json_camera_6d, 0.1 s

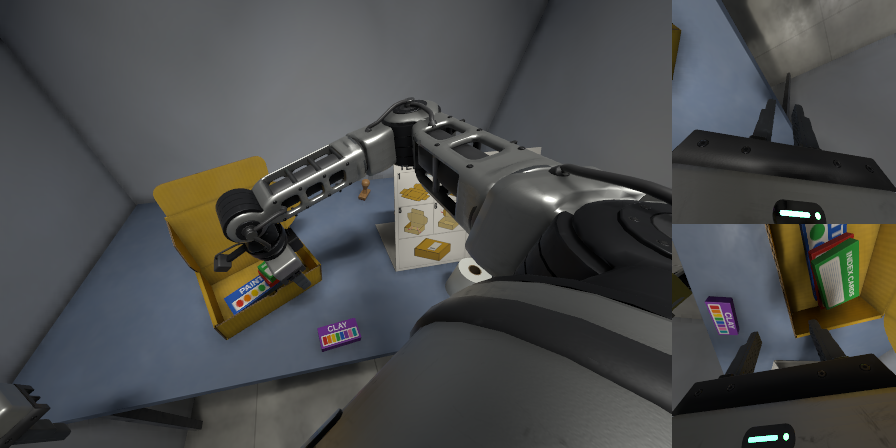R -87 101 488, 22 54 81, -58 -60 56, 67. L -381 289 288, -6 65 76, -47 65 -60, 24. Base. Head -39 45. Camera 542, 0 -71 -70
{"right": {"position": [-0.087, 0.101, 0.488], "rotation": [-0.788, 0.589, -0.179, -0.575, -0.599, 0.557], "gripper": 0.067}, "left": {"position": [-0.381, 0.289, 0.288], "rotation": [0.880, 0.394, -0.264, -0.470, 0.650, -0.597], "gripper": 0.024}, "base": [0.000, 0.000, 0.000], "head": [-0.672, 0.779]}

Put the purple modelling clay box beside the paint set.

{"right": {"position": [-0.048, 0.129, 0.462], "rotation": [-0.874, 0.463, -0.150, -0.447, -0.641, 0.625], "gripper": 0.067}, "left": {"position": [-0.381, 0.288, 0.288], "rotation": [0.880, 0.395, -0.263, -0.470, 0.649, -0.598], "gripper": 0.024}, "base": [0.000, 0.000, 0.000], "head": [-0.673, 0.779]}
